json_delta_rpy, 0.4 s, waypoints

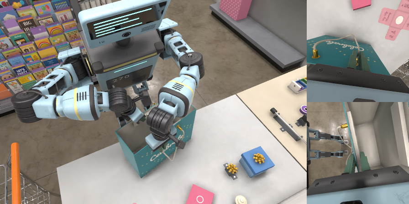R 409 -51 264, -9 37 -92, 97 25 1, 16. L 580 -31 260, 0 0 -100, 24 -97 0, 9. Base. Camera 918 -173 1043, -57 21 -79, 41 91 -5

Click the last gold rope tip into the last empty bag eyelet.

{"right": {"position": {"x": -0.4, "y": -0.1, "z": 0.1}, "rotation": {"roll": 0.1, "pitch": 0.1, "yaw": -0.1}, "grip": 0.41}, "left": {"position": {"x": 0.3, "y": 0.0, "z": 0.0}, "rotation": {"roll": 0.0, "pitch": -0.1, "yaw": 0.0}, "grip": 0.26}}
